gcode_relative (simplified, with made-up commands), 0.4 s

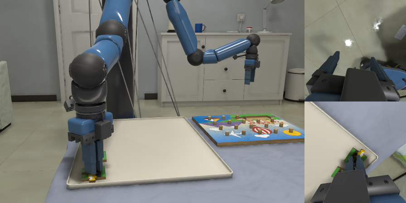R 389 -735 26, 0 0 -100, -2 -100 0, 11. L 473 427 72, 0 0 -100, 0 -100 0, 94. Base. Camera 811 -1152 322, -51 82 -24, 85 53 0

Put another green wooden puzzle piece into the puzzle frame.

T1 G91 G1 X0.4 Y0.6 Z12.0 A0.0 B0.0 C1.8 S0.4
